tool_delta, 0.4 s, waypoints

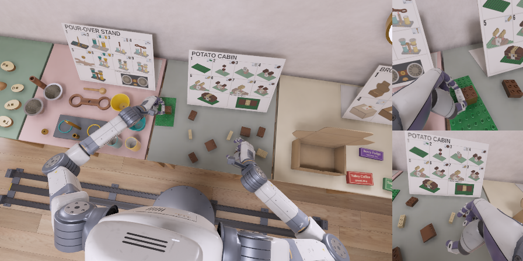R 161 968 182, -41 89 21, 46 0 89, 40, tips 15 9 124, 15 84 125, 6 44 74, -10 40 66, -22 39 59. L -170 1062 407, 49 87 -2, -6 2 -100, 13, tips 18 -27 124, 15 -67 125, 7 -45 62, -10 -43 56, -22 -42 51. Base. Camera 1904, 0 96 27, 100 0 0

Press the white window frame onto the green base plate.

R500502501500500500499t500500500i501500500m500500499r500500499l501500500 L496499514499499499487t503458480i507540480m500500500r500500500l501501501 B500500500
